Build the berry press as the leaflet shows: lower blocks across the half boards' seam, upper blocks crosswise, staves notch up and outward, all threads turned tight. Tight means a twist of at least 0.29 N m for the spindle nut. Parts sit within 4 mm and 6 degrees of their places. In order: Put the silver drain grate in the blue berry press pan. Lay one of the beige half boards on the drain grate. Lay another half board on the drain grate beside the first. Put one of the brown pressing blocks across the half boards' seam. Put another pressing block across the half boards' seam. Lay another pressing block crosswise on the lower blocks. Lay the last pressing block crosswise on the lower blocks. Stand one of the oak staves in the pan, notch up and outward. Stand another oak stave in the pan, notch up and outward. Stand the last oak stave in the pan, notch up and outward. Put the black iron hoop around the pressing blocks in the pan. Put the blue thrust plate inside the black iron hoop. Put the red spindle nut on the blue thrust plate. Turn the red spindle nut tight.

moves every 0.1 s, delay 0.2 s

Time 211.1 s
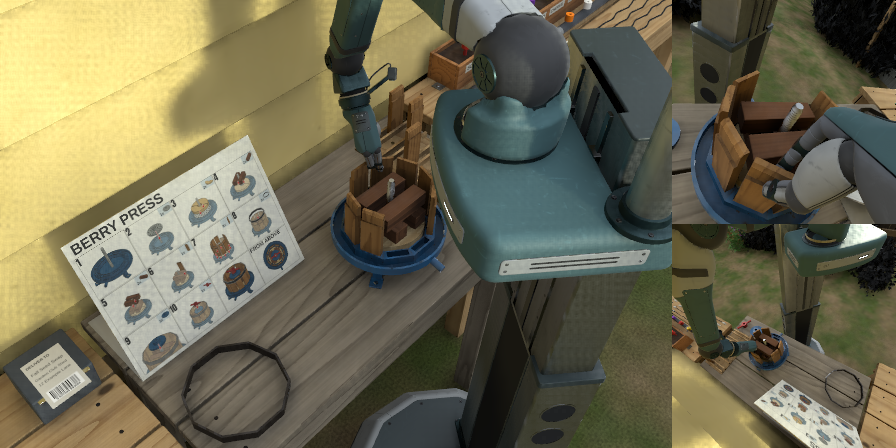C547 R521747527526596513504512401001t515534625i516556626m507545563e520616511

Rt500493499i499510499m500500502
Rt500495500m500497504
Rt500499500i500505500m500499507
Ri500501500m500500504
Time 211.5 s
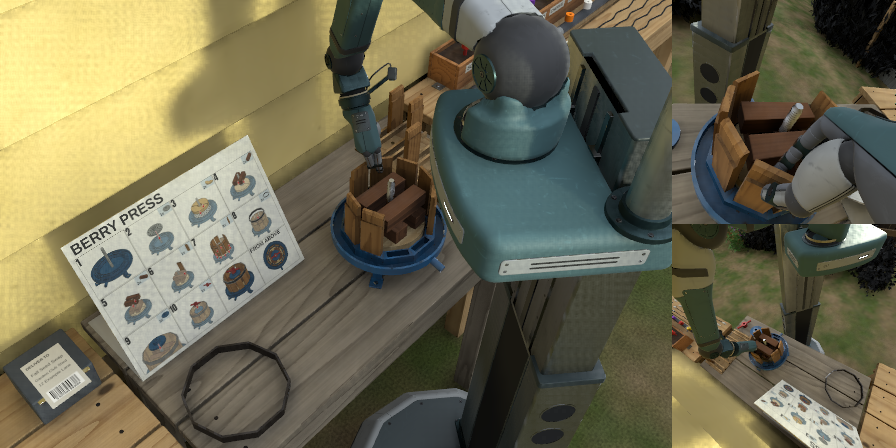C547 R521747527526596513504512401010t515528624i515563625m507544565e520616511

R502496500m500500503
R505489501500501500500m500500502
R507484502500502500500
R508482502500503500500m500500502
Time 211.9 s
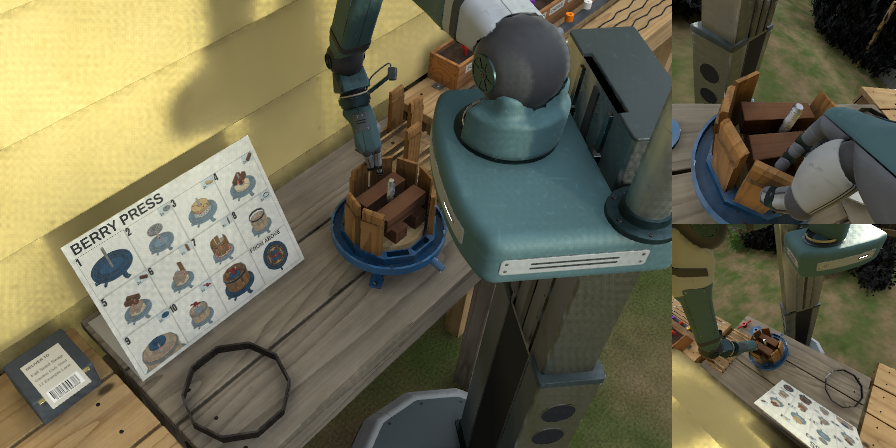C547 R521745527526596512503512401009t515529624i515565625m507543570e521614511

R506486502m499500502
R503492501m499500502
R500498500m500500502
Rm500500502
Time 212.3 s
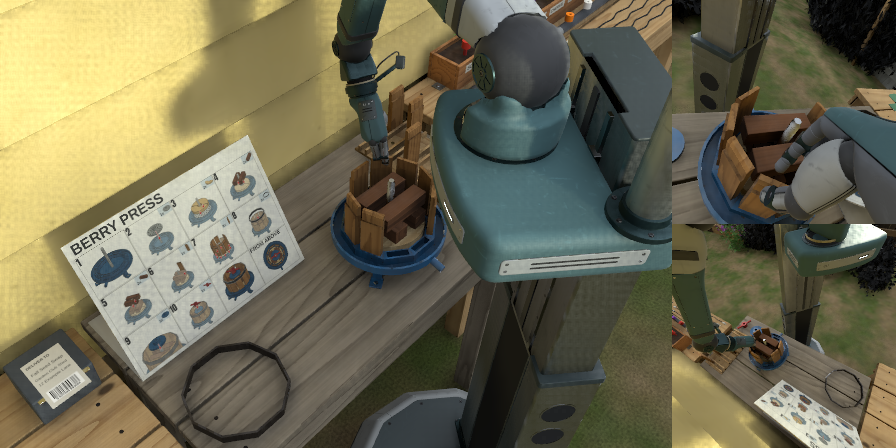C547 R524740528526596512501512401009t515529624i515564625m506543572e523609511

Rm500501502
hold
hold
R498498499503503498500
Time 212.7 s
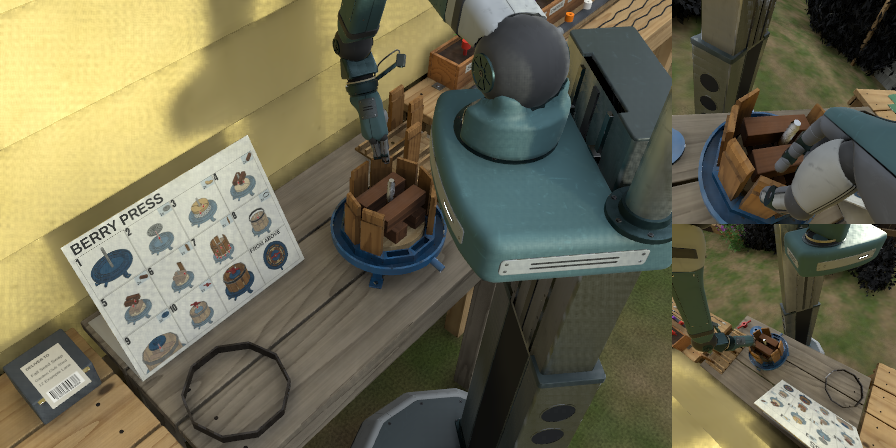C547 R524740528526596512501512401010t515529624i515565625m506543574e523609511

R496495499506507497500
R492490498512514495500
R489487498517520493500
R487485498520526493500
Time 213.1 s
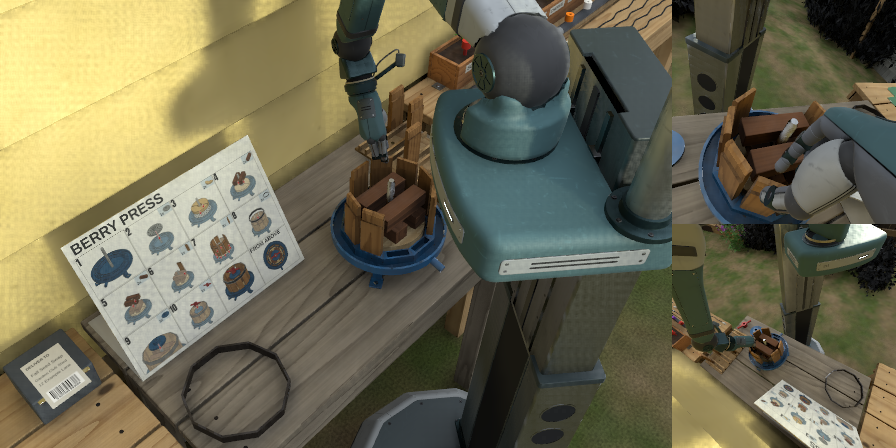C547 R523738528530594516494518402010t515529624i515565625m506544574e521605510

R486484499521529495500
R486484500520531497500
R486484501519532499500
R487485502518533501500
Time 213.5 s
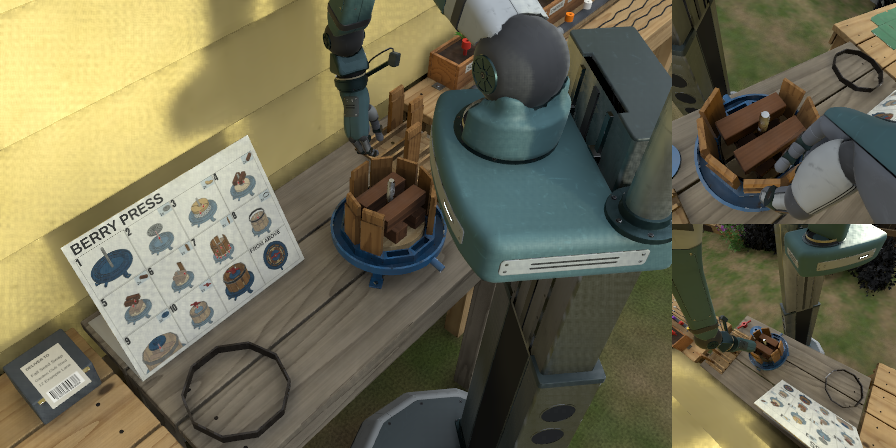C547 R517731527548584527458549424010t515529624i515565625m506544574e518593505

R488485502517533503500
R488485502516533505500
R488484502515534507500
R488484503514534509500
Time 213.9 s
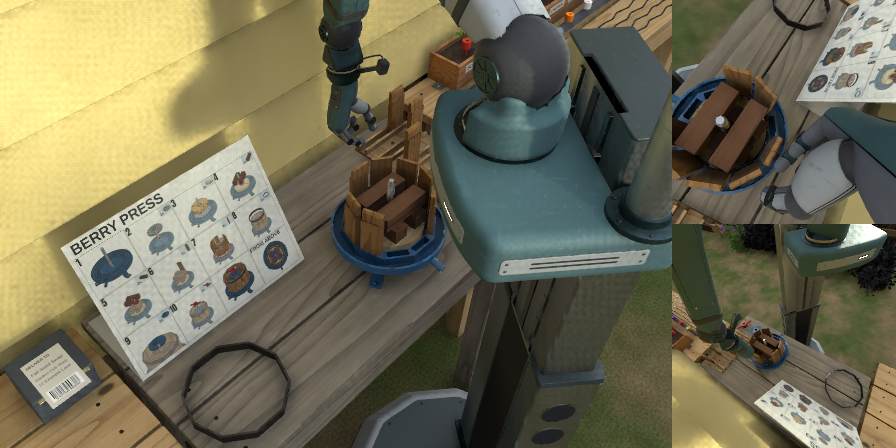C547 R511724528557580522428560465010t515529624i515565625m506544574e518584500

R488484503512534511500
R488484502511533512500
R489484501510533514500
R489485501509533515500
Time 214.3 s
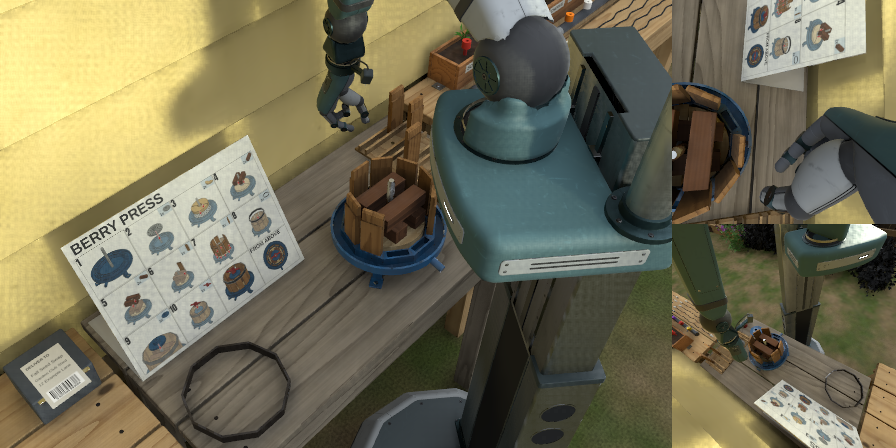C547 R507719529553584511415553509010t515529624i515565625m506544574e520576496

R490485502508532517500
R490484502507532519500
R491484501506531520500
R491485501505529521500
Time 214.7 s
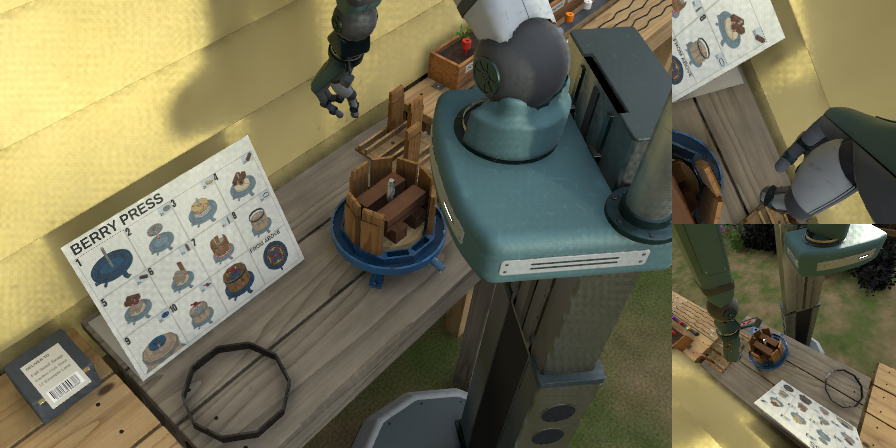C547 R502712529535593501421529554010t515529624i515565625m506544574e522569492

R492487501505526520500
R495491501503519516500
R497494500502512511500
R498497500501506506500
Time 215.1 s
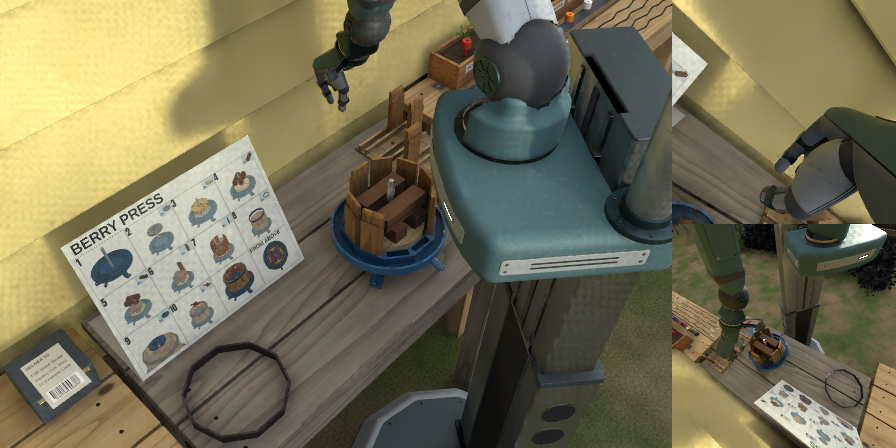C547 R497707529507600499444505583010t515529624i515565625m506544574e523567490

hold
hold
hold
B496500497
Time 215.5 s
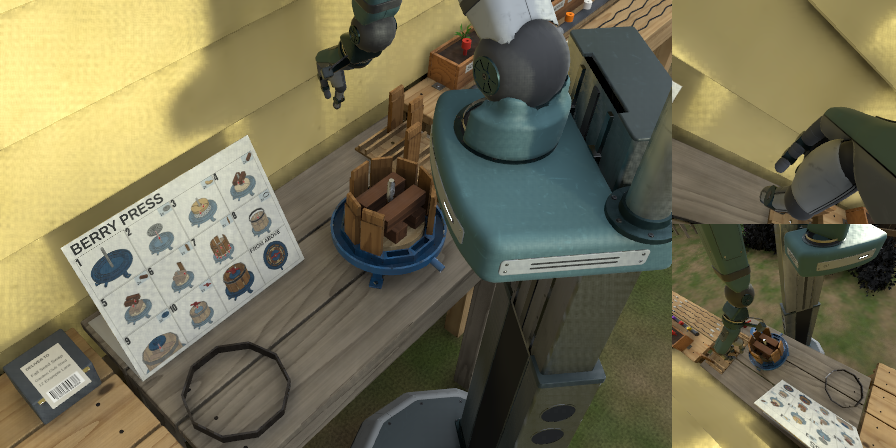C547 R496705529500600500451500587010t515529624i515565625m506544574e523567490

B484500489
B468501478
R505499501 B454501469
B447502465
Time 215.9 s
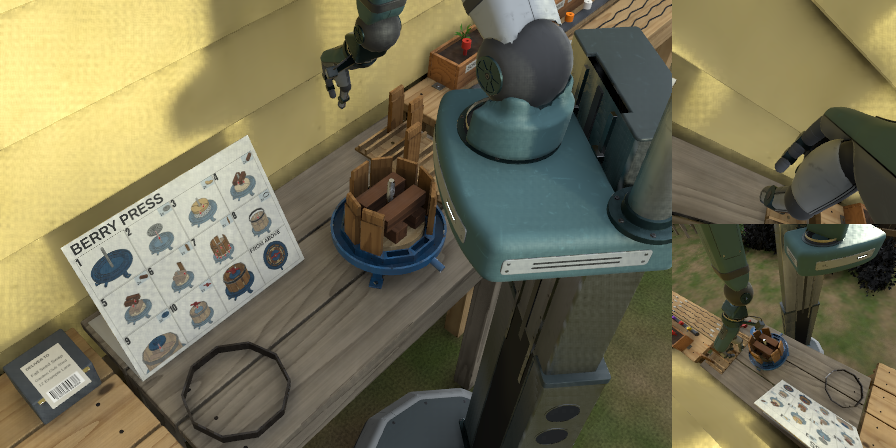C547 R508706533500600500454500589010t515529624i515565625m506544574e531567492

B448502465
R498500499500500500500 B457501471
B472501482
B488500492
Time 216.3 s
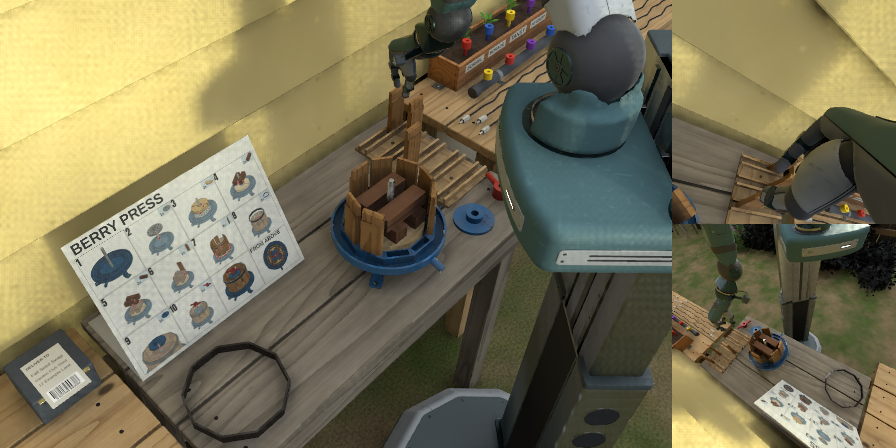C547 R537705539500600500462500593010t515529624i515565625m506544574e558567497

R497501500
hold
hold
hold
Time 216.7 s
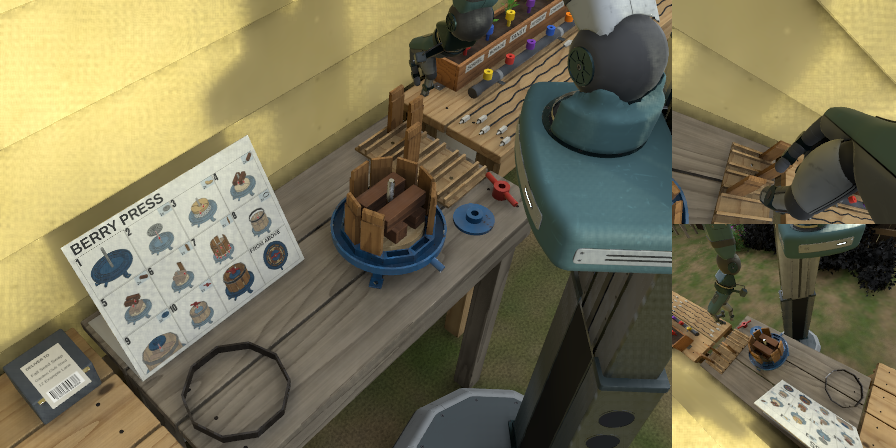C547 R540706540500600500463500593010t515529624i515565625m506544574e561567497

hold
hold
hold
hold
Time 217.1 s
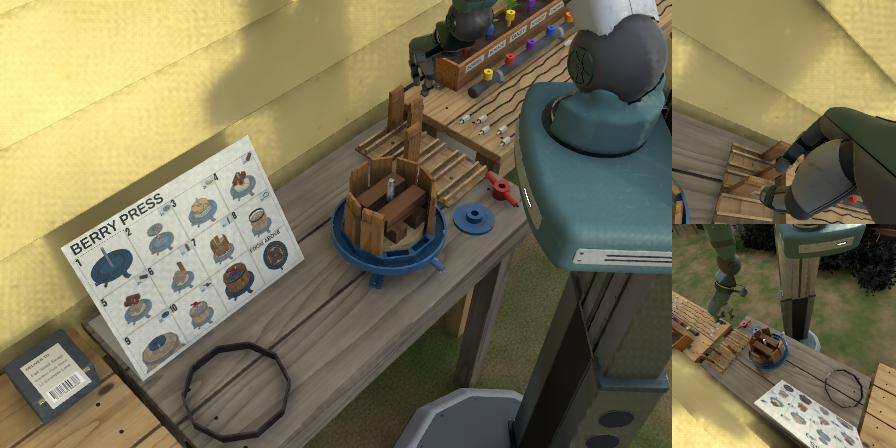C547 R540706540500600500463500593010t515529624i515565625m506544574e561567497

hold
R501505503501498499500t500496500i500503500
R500513508502496497500
R500525516503493495500t500497500
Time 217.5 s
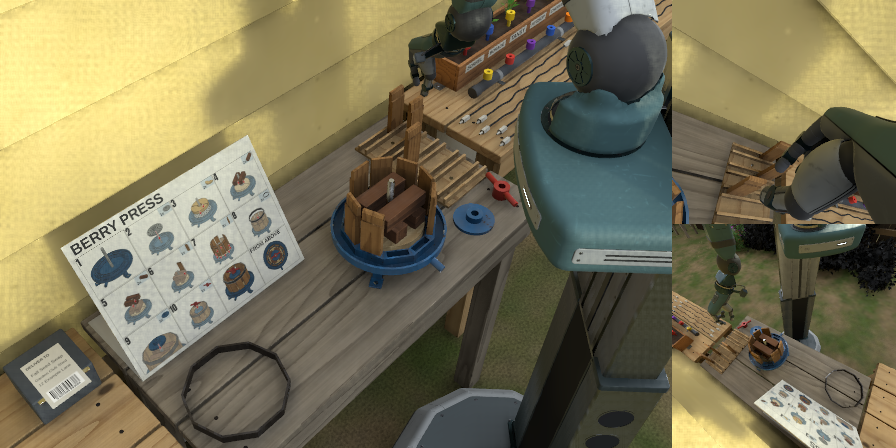C547 R541707540501600501462499592012t515527624i516566625m506544574e561567498

R501535524505491493500
R502544529507488491500
R502549532508486489500
R502551533508486489500
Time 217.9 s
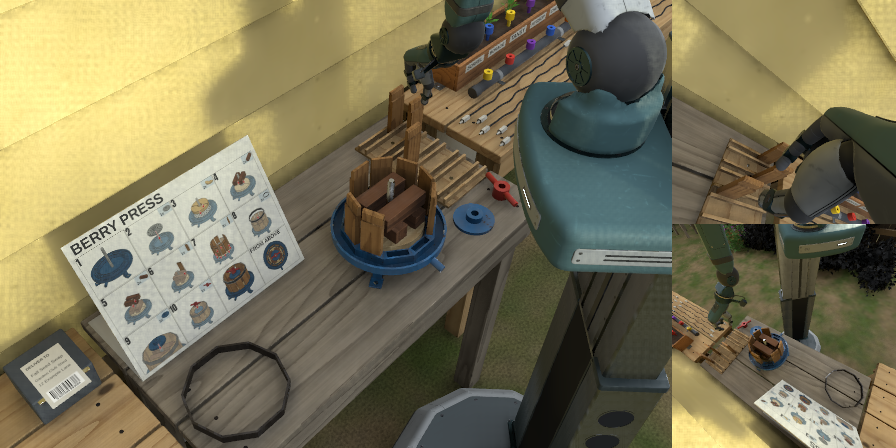C547 R541720549510599508451498587015t515526624i516567625m506544574e559581507

R502550532508486489500
R503545528508487490500
R502537523506490491500
R501526517505493494500
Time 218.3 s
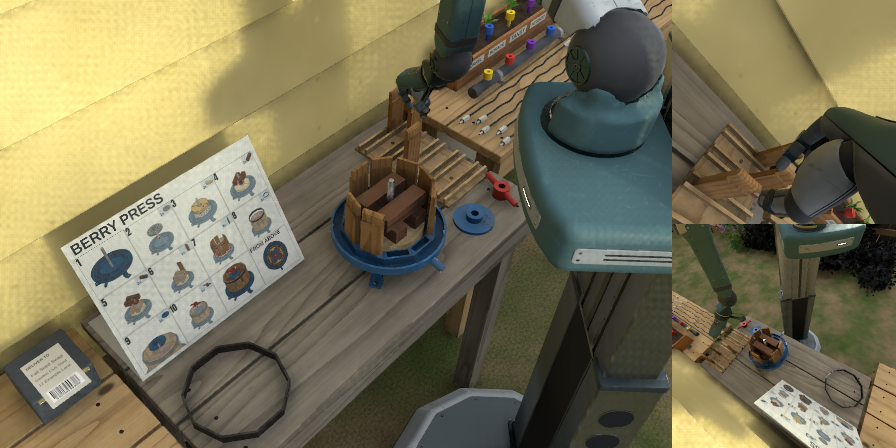C547 R543742564524594523433499574015t515526624i516567625m506544574e558603515

R500517511503495496500
R500508505
hold
R500499500501500500500
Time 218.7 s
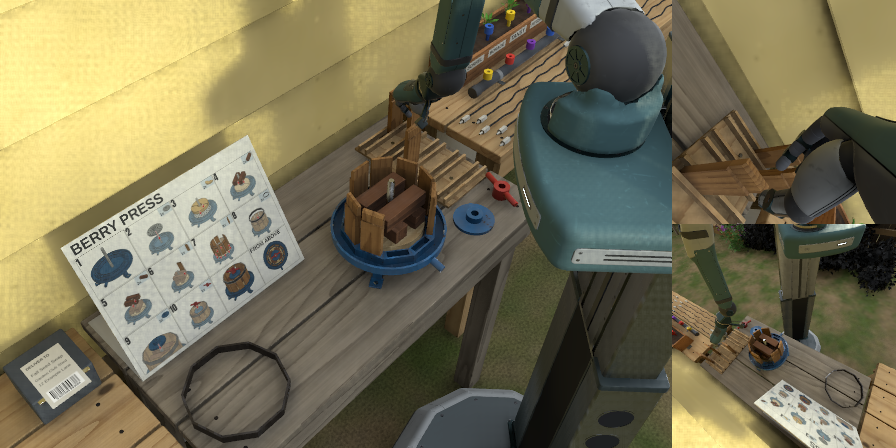C547 R543748568527592527429500570015t515526624i516567625m506544574e559613517

hold
hold
R500507500t500506500i500496500
R501515500500501500500
